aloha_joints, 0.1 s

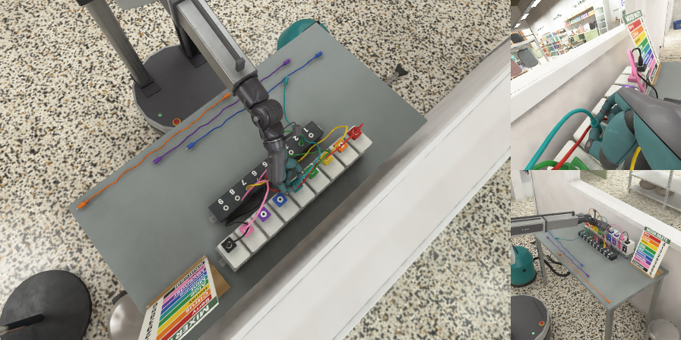R joints 1 81 242 -29 -28 106, 956 -35 166, 70 38 -60, 40 -91 -11, 0, tips 17 35 105, 19 59 104, 7 33 70, -8 29 64, -17 32 56. Torso joints 662. Base. Camera 1008 -258 948, -20 18 -96, 61 79 2
[0.017, 1.411, 0.242, -0.510, -0.495, 1.853, 0.00, 0.017, 0.035, 0.105, 0.019, 0.059, 0.104, 0.007, 0.033, 0.070, -0.008, 0.029, 0.064, -0.017, 0.032, 0.056, 0.662, 0.000, 0.000, 0.000]

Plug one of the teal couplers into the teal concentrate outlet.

[0.018, 1.407, 0.243, -0.512, -0.493, 1.854, 0.00, 0.018, 0.048, 0.098, 0.021, 0.047, 0.097, 0.007, 0.033, 0.069, -0.008, 0.029, 0.062, -0.016, 0.032, 0.056, 0.662, 0.000, 0.000, 0.000]
